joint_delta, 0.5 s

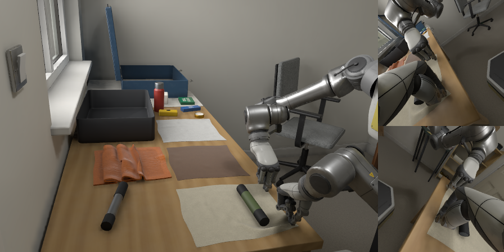R joints 38 43 -44 123 72 -73 -17, 510 -76 16, 0 0 -100, 6 100 0, 0, tips 18 46 134, 18 55 135, 7 47 74, -11 44 66. L joints 30 33 -30 121 69 -87 -24, 518 91 14, 0 0 -100, -5 100 0, 0, tips 18 -47 132, 19 -56 133, 7 -48 68, -11 -46 60. Torso joints 642. Base. Camera 990 695 551, -24 -90 -36, -97 24 5

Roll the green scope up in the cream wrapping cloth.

R502507505503508499493500t499494500i499507500m500500506r500500505 L499500499499500500499500t504466481i506531481m500500500r500500500 B500500500
